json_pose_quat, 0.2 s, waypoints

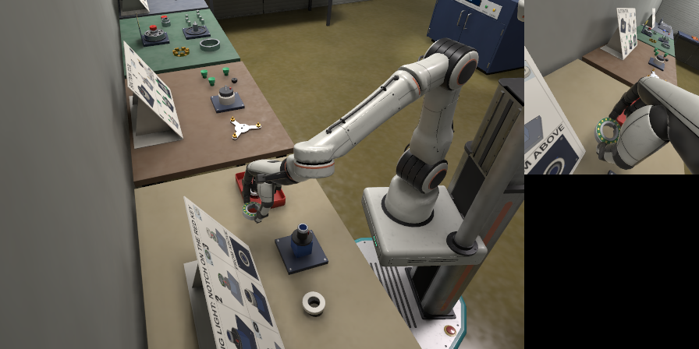R 577 150 144, 26 11 -96, 42 -91 0, 32, tips 21 31 177, 21 103 178, 9 64 89, -14 61 79, -31 59 72. Base. Camera 553 853 904, 0 -74 -67, -100 2 -2
{"arm": {"position": [0.577, 0.150, 0.144], "rotation": [0.029, -0.967, -0.211, -0.138], "gripper": 0.032, "thumb": [0.021, 0.031, 0.177], "index": [0.021, 0.103, 0.178], "middle": [0.009, 0.064, 0.089], "ring": [-0.014, 0.061, 0.079], "little": [-0.031, 0.059, 0.072]}, "base": [0.000, 0.000, 0.000]}

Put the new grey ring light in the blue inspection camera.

{"arm": {"position": [0.528, 0.168, 0.151], "rotation": [0.007, -0.991, -0.061, -0.120], "gripper": 0.016, "thumb": [0.022, 0.041, 0.175], "index": [0.022, 0.094, 0.176], "little": [-0.030, 0.059, 0.073]}}
